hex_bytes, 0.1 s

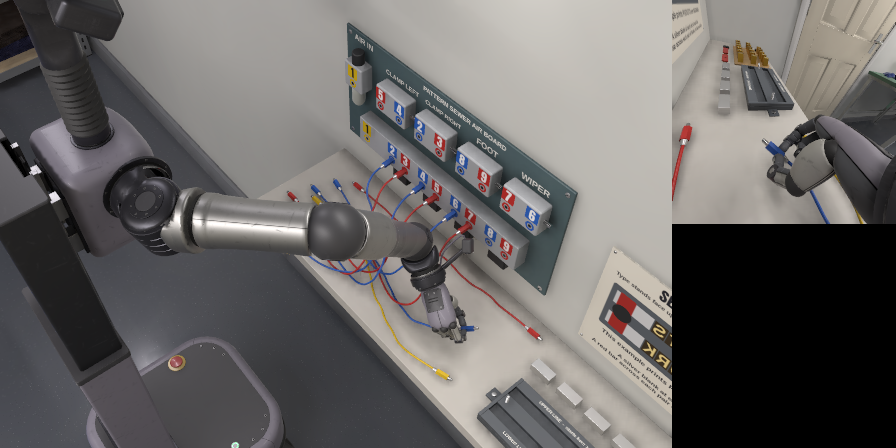R 194 1233 742, 52 85 -3, -9 1 -100, 1, tips 15 29 91, 15 47 92, 5 38 53, -8 36 47. Base. Camera 1269, -3 77 63, 100 4 0

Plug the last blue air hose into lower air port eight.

8427F176B88B7D679FFFF800800800800800800800800800800800800800800800
